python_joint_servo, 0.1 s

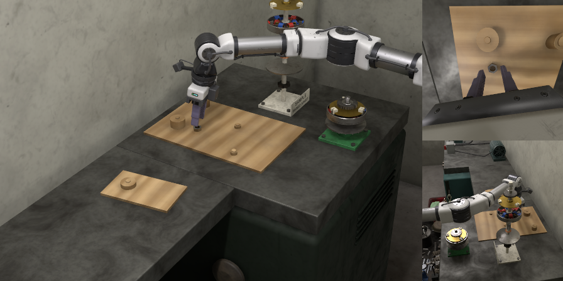R joints 33 93 -91 50 -91 82 27, 952 -107 908, 16 -3 -99, -18 -98 0, 35. Torso joints 622. Base. Camera 604 1522 1856, 16 -84 -52, -99 -17 -3
arm.servo_j([0.582, 1.619, -1.586, 0.864, -1.596, 1.439, 0.470])
arm.gripper.move(0.035)
torso.move(0.622)
base.move(0.000, 0.000, 0.000)

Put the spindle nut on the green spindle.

arm.servo_j([0.567, 1.617, -1.587, 0.837, -1.599, 1.434, 0.446])
